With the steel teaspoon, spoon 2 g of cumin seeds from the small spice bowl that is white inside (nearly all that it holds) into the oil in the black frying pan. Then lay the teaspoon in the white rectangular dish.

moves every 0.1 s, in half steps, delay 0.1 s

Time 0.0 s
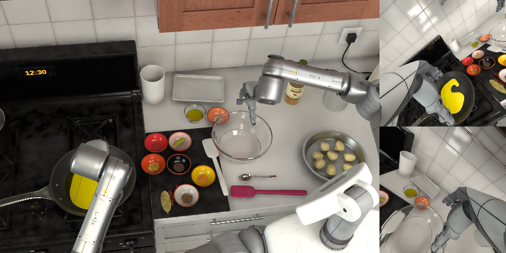C552 R561804510500600500487500599104t509490633i525612635m507613635r489613631e652759481 L448787435500600500513500401104t509510633i525388635m507387635r489387631e443780334

R504498497 L504498497
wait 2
R502500498e496498501 L502498498e500494500
Re496494501 Le501488496
Re496492503 Le503486494
Re498492502 Le503486494
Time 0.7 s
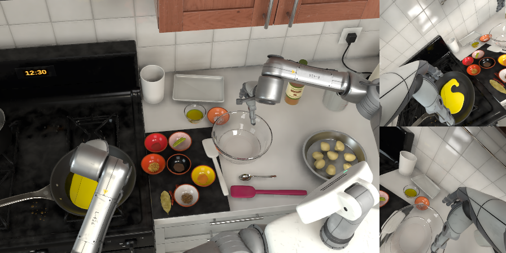C552 R561804510500600500487500599104t509490633i525612635m507613635r489613631e652758481 L448787435500600500513500401104t509510633i525388635m507387635r489387631e444778333

Re498488502 Le503482494
Re498488500 L504502497e505482491
Re498486500 Le505478489
Re498486500 Le505478489
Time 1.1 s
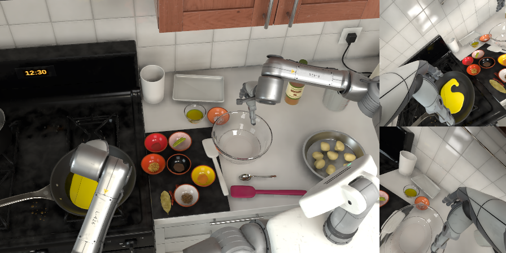C552 R561804510500600500487500599104t509490633i525612635m507613635r489613631e652755481 L448787435500600500513500401104t509510633i525388635m507387635r489387631e445774331

Re498486500 Le505478491
Re498484500 Le507476491
Re498482500 Le507472489
Re498482500 Le507472491
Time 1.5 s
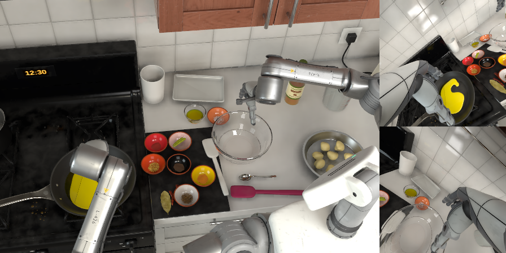C552 R561804510500600500487500599104t509490633i525612635m507613635r489613631e652751481 L448787435500600500513500401104t509510633i525388635m507387635r489387631e446769328

Re496482499 Le507472491
Re496482499 Le507472491
Re496480499 Le507472493
Re496482499 Le507472493
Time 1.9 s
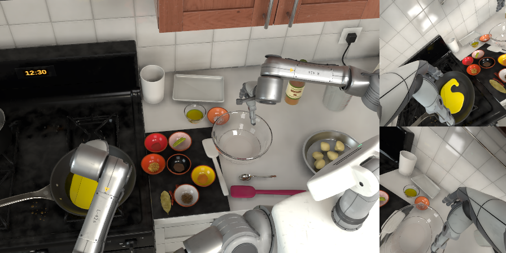C552 R561804510500600500487500599104t509490633i525612635m507613635r489613631e652747481 L448787436500600500513500401104t509510633i525388635m507387635r489387631e448764326

Re496482499 L503496495e507474493
Re496484499 Le505476495
Re496486499 Le506480497
Re496488499 Le504482499
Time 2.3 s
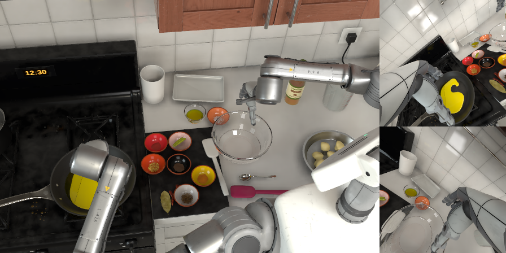C552 R561805510500600500487500599104t509490633i525612635m507613635r489613631e652744481 L448787435500600500513500401104t509510633i525388635m507387635r489387631e449759324

Re496488499 Le504484499
R504498497e496492499 Le502488502
Re496494499 L502496498
hold
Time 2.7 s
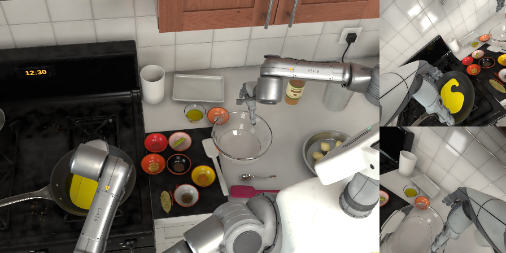C552 R561804510500600500487500599104t509490633i525612635m507613635r489613631e652741480 L448787435500600500513500401104t509510633i525388635m507387635r489387631e450756324

hold
hold
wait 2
Ri498500500m499491500r500498500
Ri496500500m498468493r499474500
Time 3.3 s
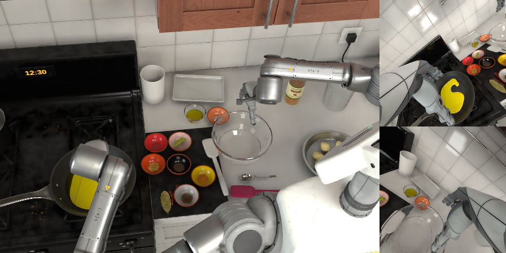C552 R561804510500600500487500599104t509490633i524612635m506611635r489613631e652741480 L448787435500600500513500401104t509510633i525388635m507387635r489387631e450756324

Ri493500500m499444471r499442481
Ri494500499m501449453r500437454
Rm502470455r501462446
Ri498502499r502488464
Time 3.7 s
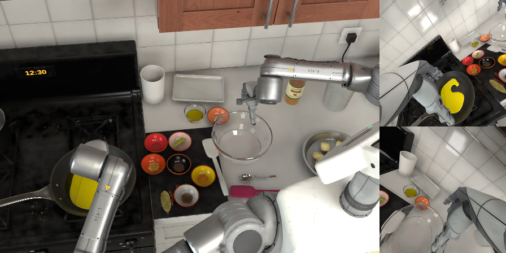C552 R561804510500600500487500599073t509490633i517609635m506549590r488544589e652741480 L448787435500600500513500401104t509510633i525388635m507387635r489387631e450756324

Rm500498490
Rr501500493
Ri500503499
Lr500503500
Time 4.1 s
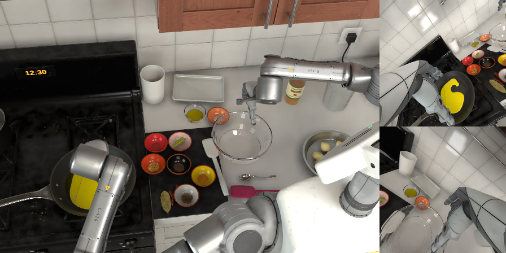C552 R561804510500600500487500599073t509490633i516610635m506547580r490544572e652741480 L448787435500600500513500401104t509510633i525388635m507387635r489387631e450756324

Lr499526500
Li501500500r499558482
Lr500562454
Lr501538446
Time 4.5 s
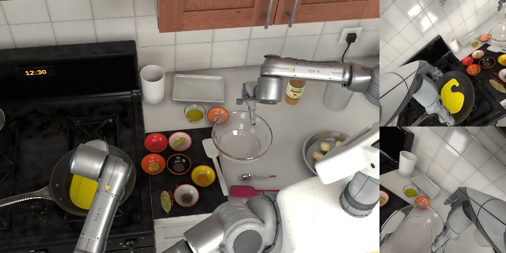C552 R561804510500600500487500599073t509490633i516610635m506547580r490544571e652741480 L448787435500600500513500401104t509510633i526388635m507387635r488445612e450756324

Lr502513464
Lr501502487
Lr501500493
R504498497500502500500t501504501i500499501 L506498499500498500500t501496501i500503501m500502500r500499495
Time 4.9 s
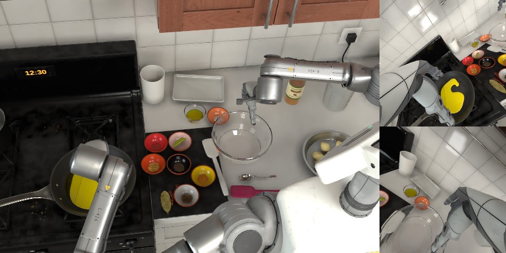C552 R561804510500600500487500599073t509490633i516610635m506547580r490544571e652741480 L448787435500600500513500401104t509510633i526388635m507387635r489457575e450756324

R507500493500510500500t501507501i500495501 L515500504497494494500t501493501i500506501m500506500
R512500486500520500500t502510500i500492500 L526502513492488487500t502490500i500509500m500509500
R517504479500530500500t502510500i500490500 L535504519489482481500t502490500i500510500m500510500
R521506475500536500500t502510500i500490500 L542506524487478478500t502490500i500509499m500510500
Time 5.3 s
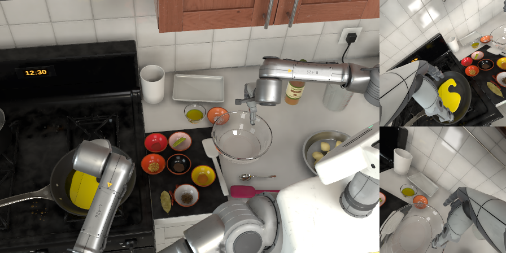C552 R563805508500600500500500600057t510501634i516601636m506547580r490544571e650742480 L452788438508600496520494402086t510499634i526398636m506396635r489456571e448755328

R523506475500540500500t502510497i500490497 L546508526487478476500t502490500i500510500m500511500
R525504474500542500500t503510493i500490493 L548506524486476474500t502490500i500510500m500511500
R524504472500542500500t503510490i500490490e474492500 L548506524486476474500t502489500i500510500m500511500
R524506470500540498500t502510491i500491491e470472502 L546508524484476474500t502490500i500511500m500511500
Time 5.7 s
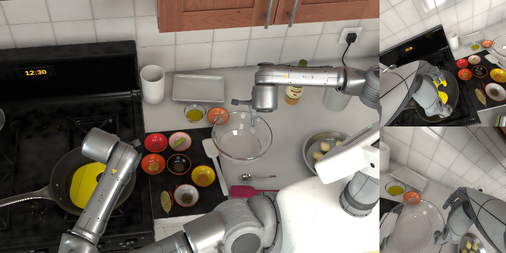C552 R567806503499600500528500596037t513514627i517587629m506547580r490544571e647743480 L462790443528595489534479408060t512487634i526411636m506410635r489456571e444751338

R522506473500540498500t502510495i500491495e464460503 L546508524485476476500t502490500i500511500m500511500
R523506475500540498500t502508498i501490498e462466501 L545510522487476476500t501491500i500511500m500511500
R523504475500542498500i501490500e466464501 L548508524486476474500t501491500i500511500m500511500
R523504475498542498500t501503500i501495500e464466499 L548508524486476474500t501491500i500506500m500505500
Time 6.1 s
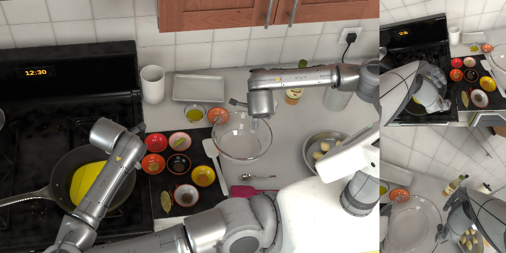C552 R571808498500600501554500584020t515524622i517574624m506547580r490544571e641735480 L472792448547587484543462418034t514475634i526425636m506424635r489456571e442749347

R524506472498542500500t501503500i501495500e467466498 L548508524486476474500t500498500i500506500m500505500
R524506472500540500500t501505500e471468498 L547510522486476474500t500498500m500504500
R524504472500540498500i500497500e467468496 L547510522487474476500i500501500m500501500
R523504475498540498500t501505500e469470496 L547510522487474476500t501490498i499505498m500504498r500500498
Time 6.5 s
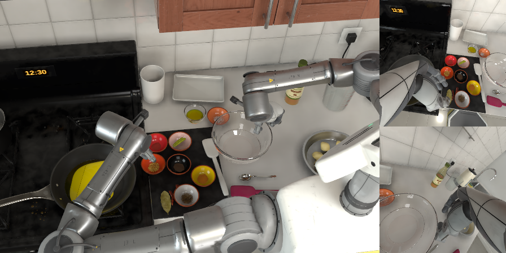C552 R575809493499600501575500566014t516529622i518570624m506547580r490544571e636728480 L482794454565575486548446431025t515471634i526430636m506430635r489456571e441752355

R523506475498542500500t500502500i500496499e473474496 L547512522486476474500t500499500i500501500m500501500r500501500
R523504475498542500500t500507498i501491497m500500497r500500498 L547510522486476474500t500499500i500501500m500501500r500500501
R525506474498542500500t500501500i500498500m501500500r499500500 L549512521486476474500t500493498i500504499m500504499r500500499
R525506474498540498500i500502501m500500501r500500501 L549512521487476476500t500501500i500499500m501500500r500499500
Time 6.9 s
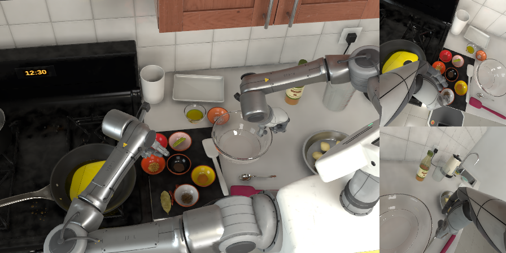C552 R580811488499600500591500541005t517534621i519565622m507547578r489544570e634726480 L492796459579560491547430446018t516466633i525433635m506432635r489457571e443759362

R525506474500540498500e483476496 L549510521487476476500t500502501e505524520
R522506473500540500500e477462495 L549512521487476476500m500497501r500500501e516548528
R521504475498542502500e488478498 L547512520486476474500
R519506477496540503500i499501500e506506501 L549512519486474474500
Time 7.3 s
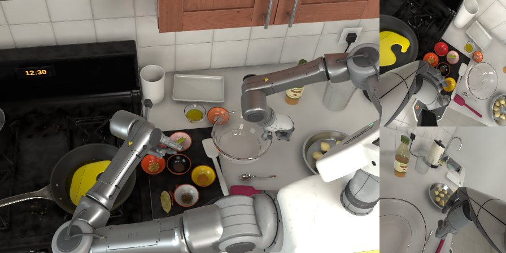C552 R584812483500600501599500513009t517533622i519568624m506547580r490544572e632722479 L503798464590544500541417462021t515468634i525431635m507431635r489456571e445768367

R518508483497540505500 L549510521485474476500
R518512485495540507500 L551512521485476476500
R514514488495540509500 L551510521486476474500
R512516488495540509500 L549512517487476476500
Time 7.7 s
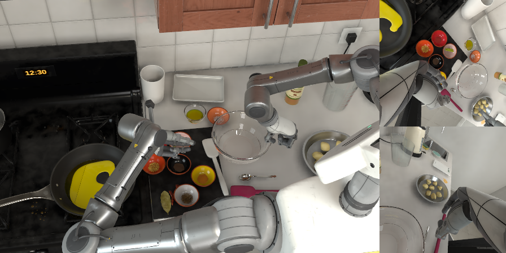C552 R587815481495600499599504485010t517533622i518569624m506547580r490544572e637727480 L513800470595528513530407478021t515468634i525431635m507430635r489456571e449776370

R510514486495538511500 L540510513489480479500
R512512486495538511500 L532506510492486485500
R512512488495538511500 L519502503495492491500
R512514488493540509500
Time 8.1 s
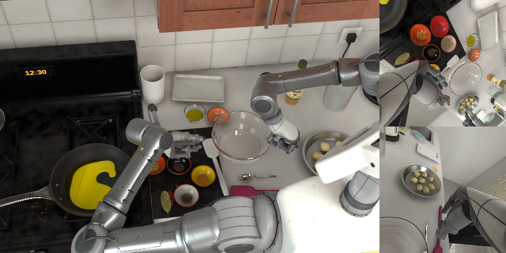C552 R588818478488599498590510458010t517533622i518569624m506547580r490544572e645732481 L519802473596517521521403487021t515468634i525431635m507430635r489456571e452782372

R512514488493538509500
R512514488495538511500
R512514486495538511500
R512514486495540511500e550538493
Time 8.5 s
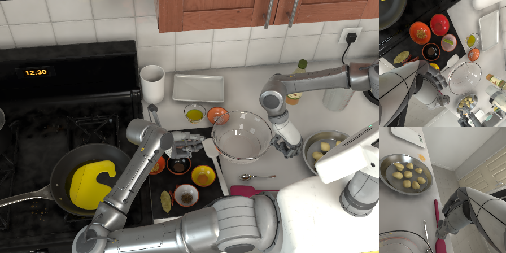C552 R590821476481598499574514434010t517533622i518569624m506547580r490544572e654737481 L519802473596517521520403487021t515468634i525431635m507430635r489456571e452782372

R512514486495540511500e549540491
R512514486495538511500
R512514486495538509500
R512514486495538509500
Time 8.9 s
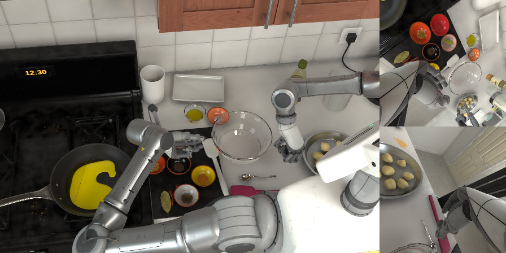C552 R591824474475597502552515416010t517533622i518569624m506547580r490544572e665743479 L519802472596517521520403487021t515468634i525431635m507430635r489456571e453781371

R510514486495540511500
R512516488495540511500
R512516486495538511500
R509520489495534509500
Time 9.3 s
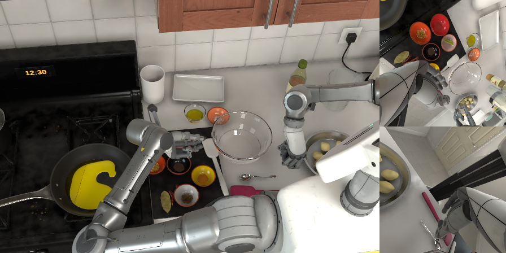C552 R593828472470595507526515405010t517533622i518569624m506547580r490544572e676748476 L519802472596517521520403487021t515468634i525431635m507430635r489456571e452781371

R501530492497526508500
R493542495499518506500
R486554500
R482558504
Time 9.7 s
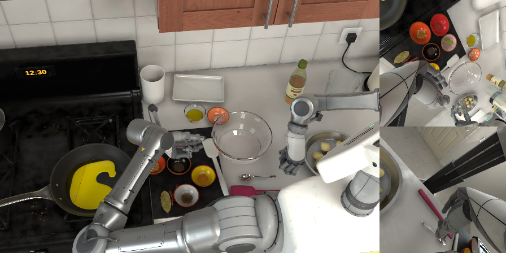C552 R591836471468594510511514402010t517533622i518569624m506547580r490544572e678755473 L519802472596517521520403487021t515468634i525431635m507430635r489456571e452781371

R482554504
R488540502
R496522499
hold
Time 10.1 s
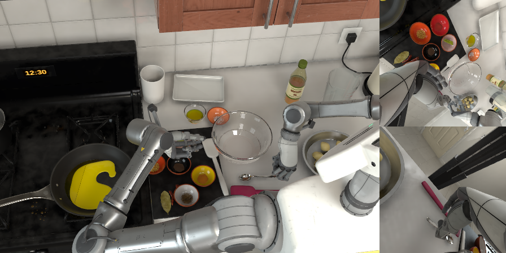C552 R588845472468594509512514402010t517533622i518569624m506547580r490544572e673761472 L519802473596517521520403487021t515468634i525431635m507430635r489456571e453781371

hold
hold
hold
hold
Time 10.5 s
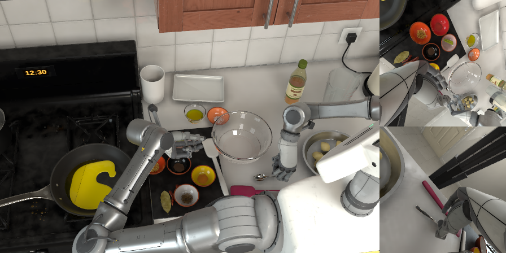C552 R588845472468594510512514402010t517533622i518569624m506547580r490544572e673761472 L519802472596517521520403487021t515468634i525431635m507430635r489456571e452781371

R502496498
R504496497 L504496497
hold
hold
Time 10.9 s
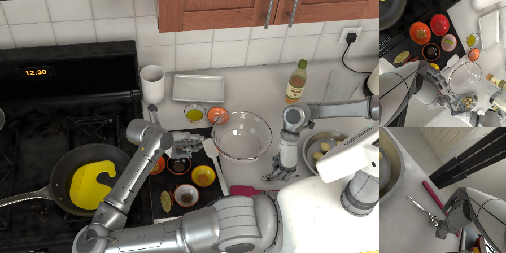C552 R589845472468594510512514402010t517533622i518569624m506547580r490544572e674761472 L519801472596517521520403487021t515468634i525431635m507430635r489456571e452781371

L504498497
hold
R506500499497500496500
R512502500497502490500
R519506503496502482500
R525508505492502475500
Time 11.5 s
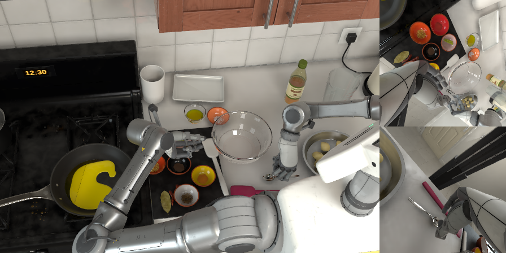C552 R590845472472596509512512401010t517533622i518569624m506547580r490544572e672760473 L519801472596517521520403487021t515468634i525431635m507430635r489456571e452781372

R529510506490502471500
R529510504492502471500
R527510504492502473500
R523508503493502477500
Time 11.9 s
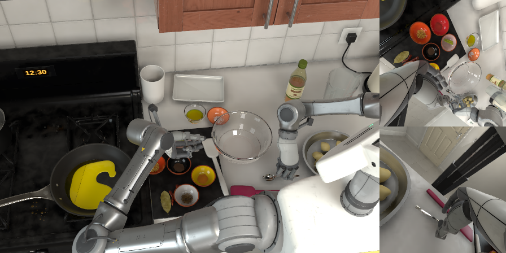C552 R596848474491600503512504401010t517533622i518569624m506547580r490544572e665760475 L519801472596517521520403487021t515468634i525431635m507430635r489456571e452781372

R516504502496500486500
R508502499499500494500
R504500497
hold
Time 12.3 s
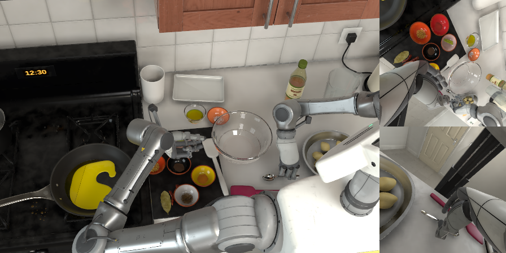C552 R599849474500600500511500401010t517533622i518569624m506547580r490544572e662760475 L519801472596517521520403487021t515468634i525431635m507430635r489456571e452781371

hold
R500506498
R500518498
R500524498
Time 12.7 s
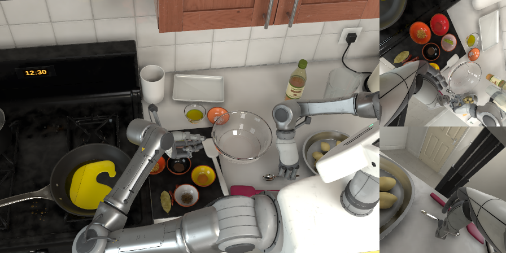C552 R599851474500600500511500401010t517533622i518569624m506547580r490544572e662761475 L519801472596517521520403487021t515468634i525431635m507430635r489456571e452781371

R500524498500498500500
R502520498
R502518498
R502514498
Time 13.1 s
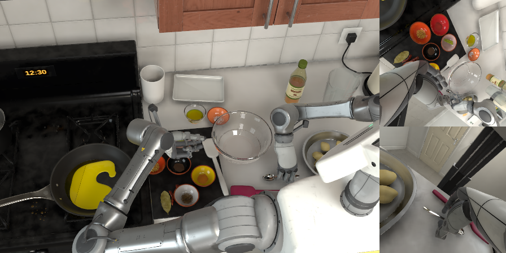C552 R598855474500600500512500401010t517533622i518569624m506547580r490544572e660764474 L519801472596517521520403487021t515468634i525431635m507430635r489456571e452781372

R502512498
hold
R502502498
hold
hold
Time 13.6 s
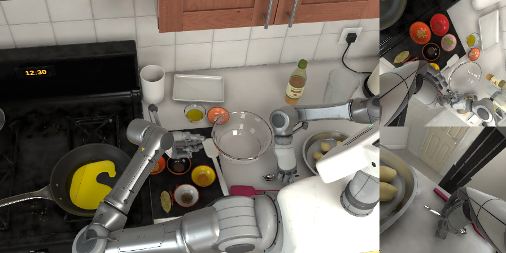C552 R598857474500600500512500401009t517533622i518569623m506547580r490544572e659765473 L519801472596517521520403487021t515468634i525431635m507430635r489456571e453781372

hold
R502500498t500501500i500499500
Rt501505500i501496500
hold
R502500498t501505500i500496500
Rt501505500i500496500
Rt501505500i500496501
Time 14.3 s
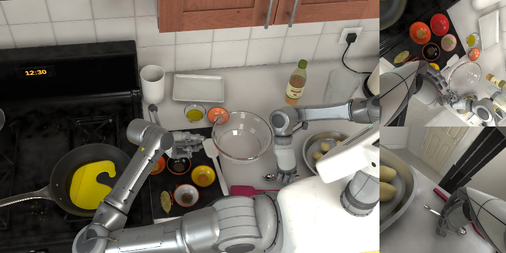C552 R598857474500600500512500401002t518538622i519565623m506547580r490544572e659765473 L519801472596517521520403487021t515468634i525431635m507430635r489456571e453781372

Rt501505500i500496501
Rt501505500i500496500
R502500500t500501500i500497500
Rt500503498i501496498r500500499
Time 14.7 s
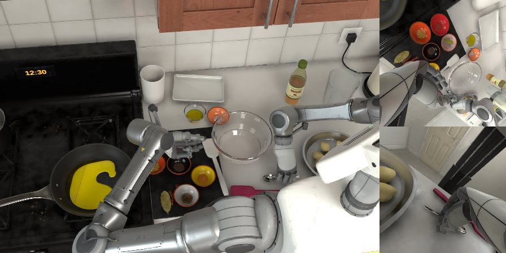C552 R598857474500600500512500401000t518543623i519563624m506547580r490544572e659765473 L519801472596517521520403487021t515468634i525431635m507430635r489456571e452781372

Rt501507497i502491496m500500497r500500497
Rt501511495i502488494
Rt501511496m500500496r500500497
R504494497t501511496m500500497r500500497
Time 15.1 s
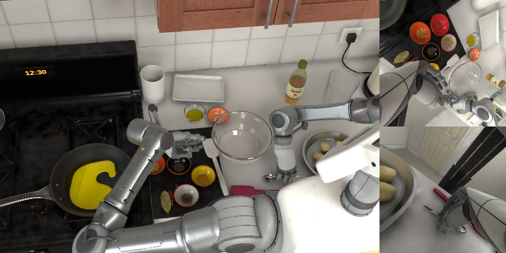C552 R598857474500600500512500401000t519544622i519561623m507547577r490544569e659765473 L519801472596517521520403487021t515468634i525431635m507430635r489456571e453781372

R504488497t501511496m500500497r500500497
R502482498t501510496m500500497r500500497
R502478498t500504498i501496498m500500497r500500497
R502472498t499501499i500499499m500501497r500501498
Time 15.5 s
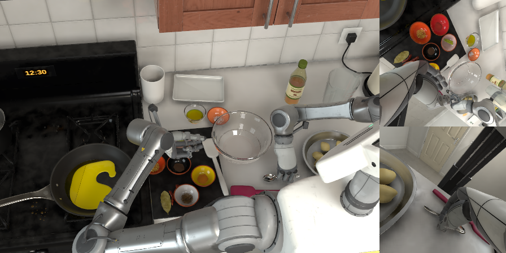C552 R598854474500600500512500401000t519546621i519559622m507547573r490544565e660763474 L519801472596517521520403487021t515468634i525431635m507430635r489456571e453781372

R502470500t499501499m500501499
R502468498t499502500m500500501r500501501
R502470498t499502500m500500502
R502480498i500498500m500500502r500500502
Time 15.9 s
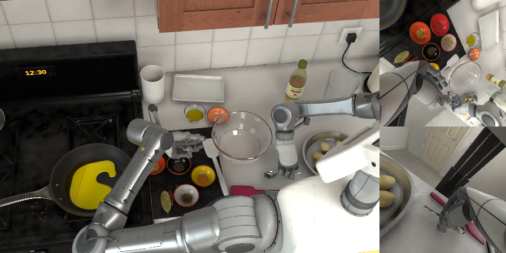C552 R598848474500600500512500401000t519546621i519560622m507547572r490545564e662759475 L519801472596517521520403487021t515468634i525431635m507430635r489456571e452781371

Rt500502499i501497499m500500502
R504498497t500502499
Rt500503499i501496499
R504496497t500503499 L506500497
